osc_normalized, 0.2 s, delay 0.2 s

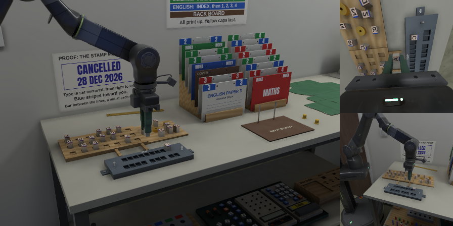R 568 -335 928, 0 0 -100, -40 -91 0, 19. Base. Camera -112 -1001 1343, 72 60 -36, 64 -77 0

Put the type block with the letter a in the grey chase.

[0.003, -0.116, -0.043, 0.000, 0.000, 0.000, 1.00, 0.000, 0.000, 0.000]
